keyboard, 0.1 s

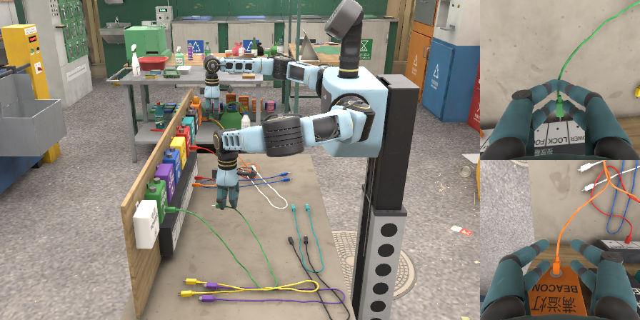R -128 575 1809, -3 100 0, 2 0 -100, 31, tips 19 -23 131, 19 23 131, -19 24 131, -19 -24 131. L -45 685 1205, 0 100 -1, -19 -1 -98, 0, tips 18 1 130, 19 -7 131, -19 -11 131, -19 10 131. Base. Camera 1657, -1 40 92, 100 1 0

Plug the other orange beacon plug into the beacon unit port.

R> d17 r6 s12 L> a13 f13 w18 q1
